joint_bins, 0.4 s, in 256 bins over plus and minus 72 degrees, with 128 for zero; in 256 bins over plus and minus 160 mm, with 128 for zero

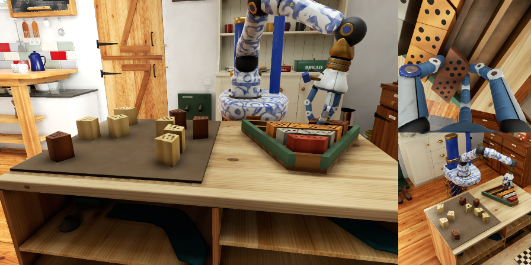R joints -4 48 42 82 -41 74 -119, 525 215 83, -1 -21 -98, -99 11 -1, 38, tips 0 -49 146, 12 10 148, -12 10 148. Torso joints 480. Base. Camera 1318 -12 285, -94 -16 -30, -17 99 -2

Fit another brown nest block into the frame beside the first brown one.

128 128 128 128 128 128 128 41 128 120 129 132 135 129 124 135 129 128 128 128 128
